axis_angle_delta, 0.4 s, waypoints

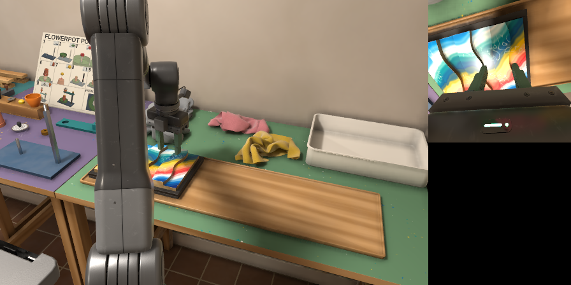R 533 180 94, 1 0 -100, -8 -100 0, 49. Base. Camera -263 -277 655, 80 32 -51, 38 -92 2

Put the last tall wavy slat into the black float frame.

position: -0.7 2.9 8.3; rotation: -0.48 0.88 0.07 0.3; gripper: 11.0
base: 0.0 0.0 0.0
